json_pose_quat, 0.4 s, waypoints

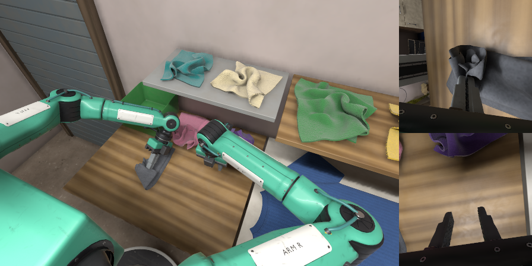R 535 -195 126, 15 -1 -99, -3 -100 0, 41. L 476 65 43, -68 18 -71, 69 -19 -70, 2. Base. Camera 119 -328 808, 60 27 -75, 41 -91 -1
{"right": {"position": [0.535, -0.195, 0.126], "rotation": [0.002, 0.997, -0.014, 0.076], "gripper": 0.041}, "left": {"position": [0.476, 0.065, 0.043], "rotation": [0.300, -0.737, -0.560, 0.232], "gripper": 0.002}, "base": [0.000, 0.000, 0.000]}

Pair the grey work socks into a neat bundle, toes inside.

{"right": {"position": [0.535, -0.196, 0.126]}, "left": {"position": [0.478, 0.057, 0.039], "rotation": [0.267, -0.772, -0.542, 0.197], "gripper": 0.000}}
